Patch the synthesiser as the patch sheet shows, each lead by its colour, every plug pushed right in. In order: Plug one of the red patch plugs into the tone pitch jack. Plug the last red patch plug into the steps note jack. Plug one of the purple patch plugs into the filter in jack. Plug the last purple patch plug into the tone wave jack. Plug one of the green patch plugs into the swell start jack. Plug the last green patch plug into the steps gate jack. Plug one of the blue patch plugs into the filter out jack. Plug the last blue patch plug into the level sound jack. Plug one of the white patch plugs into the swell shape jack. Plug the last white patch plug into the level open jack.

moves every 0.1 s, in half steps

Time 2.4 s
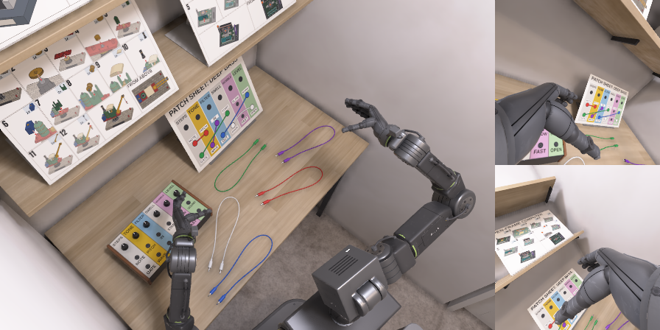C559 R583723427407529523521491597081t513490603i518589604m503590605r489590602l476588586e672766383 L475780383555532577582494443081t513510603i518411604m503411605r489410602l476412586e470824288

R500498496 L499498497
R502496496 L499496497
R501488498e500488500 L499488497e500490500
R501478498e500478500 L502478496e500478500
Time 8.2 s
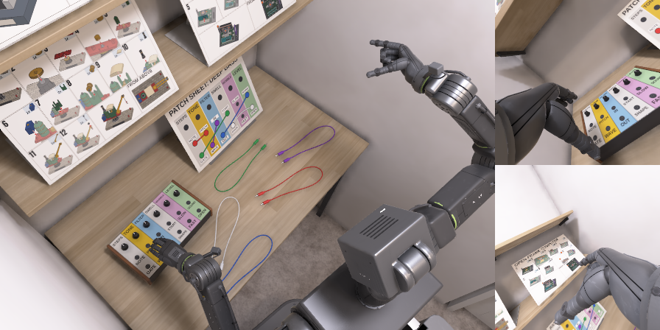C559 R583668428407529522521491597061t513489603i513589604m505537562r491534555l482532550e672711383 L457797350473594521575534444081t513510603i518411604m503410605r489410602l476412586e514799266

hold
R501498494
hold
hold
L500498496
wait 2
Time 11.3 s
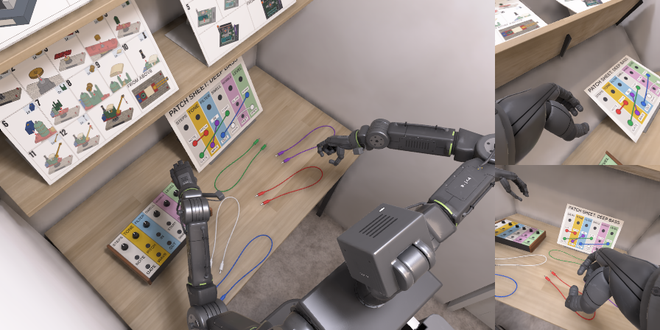C559 R579774420474590466430507571012t514522590i515557591m505537562r492534556l482533550e670709385 L469772404495585552541550423022t513478604i518444605m503443605r490443602l477441592e489783298

R509516493500494496500
R502504494
L499498497
hold
hold
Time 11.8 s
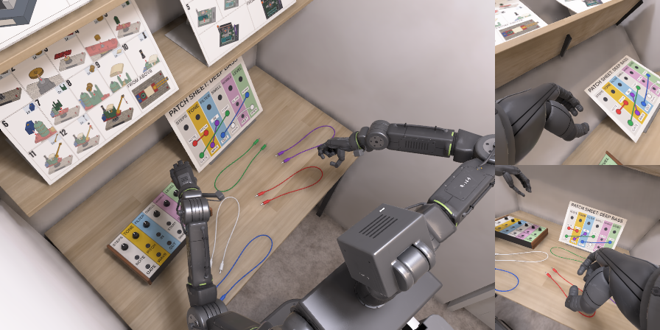C559 R580776420476591466429508570012t514522590i515557591m505537562r492534556l482533550e670709385 L469772404495585553541550423022t513478604i518444605m503443605r490443602l477441592e489783298

hold
hold
R501496494
hold
hold
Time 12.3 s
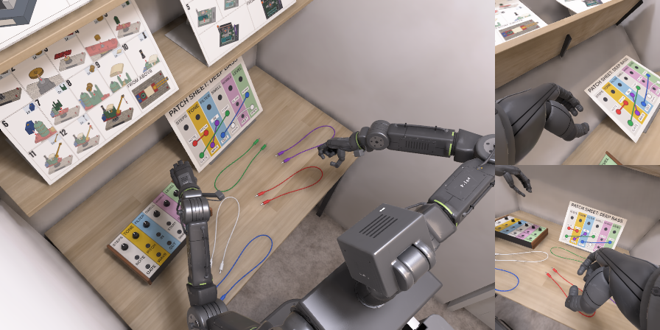C559 R580776419476591466429508570012t514522590i515557591m505537562r492534556l482533550e670709385 L469772404495585553541550423022t513478604i518444605m503443605r490443602l477441592e489783298

hold
hold
Le512506507
Le521510511
hold
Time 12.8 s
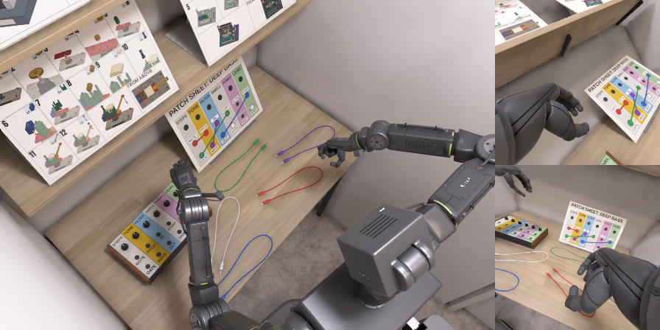C559 R580776419476591466429508570012t514522590i515557591m505537562r492534556l482533550e670709385 L469772404495585553541550423022t513478604i518444605m503443605r490443602l477441592e490783299

hold
hold
hold
R486504498500502500500 L496496494502494496500
